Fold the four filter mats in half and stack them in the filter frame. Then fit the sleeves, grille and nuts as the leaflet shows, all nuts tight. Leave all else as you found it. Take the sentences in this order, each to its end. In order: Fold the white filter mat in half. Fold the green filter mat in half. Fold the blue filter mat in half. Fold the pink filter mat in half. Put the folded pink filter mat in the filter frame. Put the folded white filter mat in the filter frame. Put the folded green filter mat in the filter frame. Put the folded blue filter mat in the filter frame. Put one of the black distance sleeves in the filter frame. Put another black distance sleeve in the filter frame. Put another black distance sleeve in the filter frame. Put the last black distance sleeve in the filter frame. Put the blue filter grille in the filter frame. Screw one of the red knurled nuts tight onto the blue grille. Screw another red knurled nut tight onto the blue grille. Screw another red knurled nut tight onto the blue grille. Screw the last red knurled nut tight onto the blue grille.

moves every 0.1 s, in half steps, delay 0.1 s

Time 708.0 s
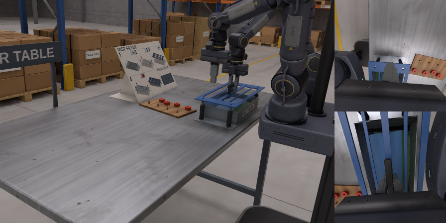C519 R581596609501600500585500447014e634489639 L549575557500600500415500553000e602483509

R501502502
R501502502
R503502500
R503504500
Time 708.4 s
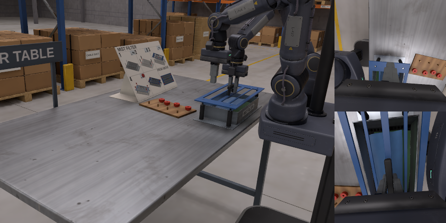C519 R581598609501600500585500447014e633489639 L549575557500600500415500553000e602483509

R503504500
R503504500
R503502500
R503502500
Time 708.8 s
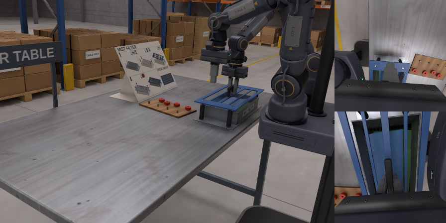C519 R581599609501600500585500447014e632489639 L549575557500600500415500553000e602483509

R502504499
R502504499
R503504500
R503502500
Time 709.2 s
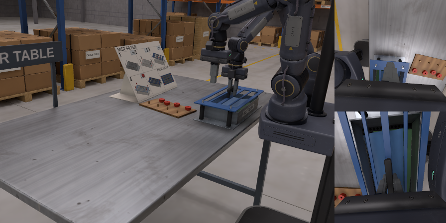C519 R581601609501600500585500447014e631490639 L549575557500600500415500553000e602483509

R503502500
R503502500
R503504500
R503504500
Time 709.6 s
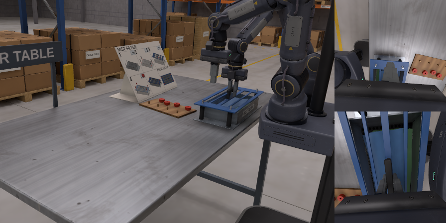C519 R581602609501600500585499447014e630490639 L549575557500600500415500553000e602483509

R502502499
R503504500
hold
R503496500500500500500
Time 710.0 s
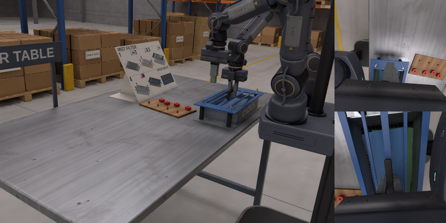C519 R581603609500600500585500447014e630490639 L549575557500600500415500553000e602483509

hold
hold
hold
hold
hold
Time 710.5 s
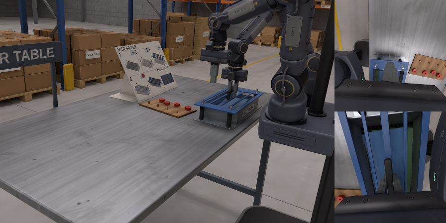C519 R581603609500600500585500447014e630490639 L549575557500600500415500553000e602483509

hold
R503500500500500500522
hold
hold
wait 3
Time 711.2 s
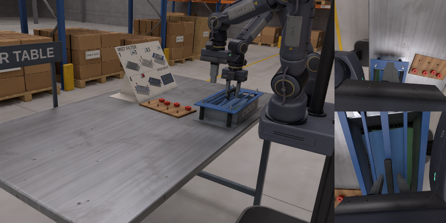C519 R581603609500600500585500447036e630490639 L549575557500600500415500553000e602483509

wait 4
R500482500
R500466500
R502454499
R504454499
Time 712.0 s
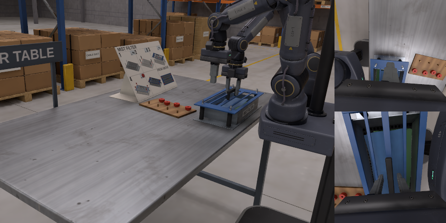C519 R581599609500600500585500447036e632490639 L549575557500600500415500553000e602483509

R503454500
R503460500
R502466503
R505472509
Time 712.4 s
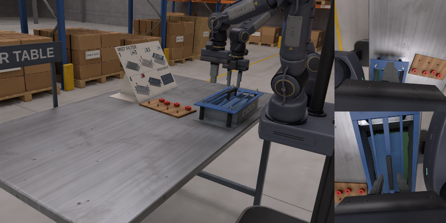C519 R581590609500600500585500447036e637487640 L549575557500600500415500553000e602483509

R509476518500504500500
R515478529500506500503
R521480542500506500500
R525480554500508500500
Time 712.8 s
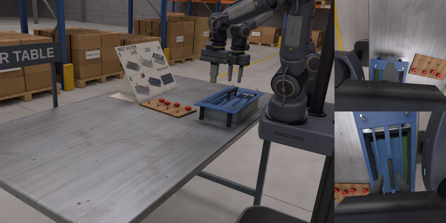C519 R583585613500600500583500445036e642486642 L549575557500600500415500553000e602483509

R531482565500510500500
R535482574500510500500
R539484581502512499500
R539486584503512500500
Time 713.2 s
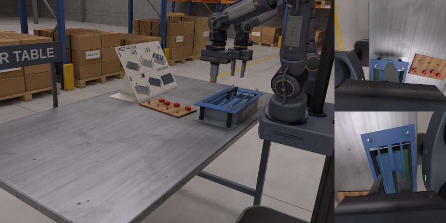C519 R589581627500600500579500439039e653484646 L549575557500600500415500553000e602483509

R539490584501514502500
R539492581500514500500
R537492576500512500500
R536494571502512499500
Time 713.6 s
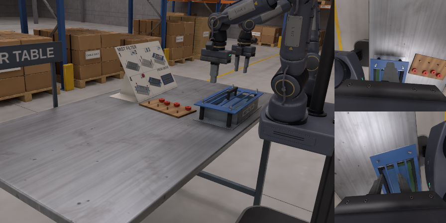C519 R597579645500600500573500432039e665483649 L549575557500600500415500553000e602483509

R535496567502512499500
R533496568500512500500
R533496568500512500500
R532496566500512500500
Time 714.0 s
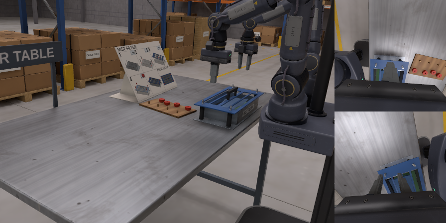C519 R603579659500600500567500426039e671483649 L549575557500600500415500553000e602483509

R532496566503512500500
R532498564503512500500
R532498564500512500500
R532498564500512500500
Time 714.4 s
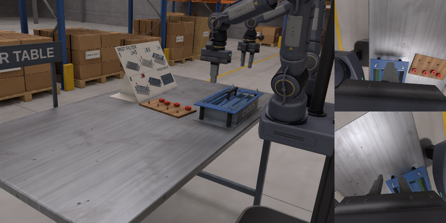C519 R610578673500600500560500420039e675484649 L549575558500600500415500553000e602483509

R530496560500512500500
R529498556502510499500
R528498555502510499500
R528498552500510500500
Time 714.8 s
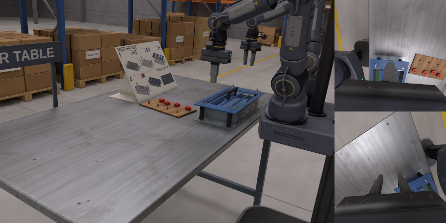C519 R616578686500600500554500416039e676484650 L549575558500600500415500553000e602483509

R528498552500512500500
R526498549501510502500
R523498545501510502500
R522498541500508500500
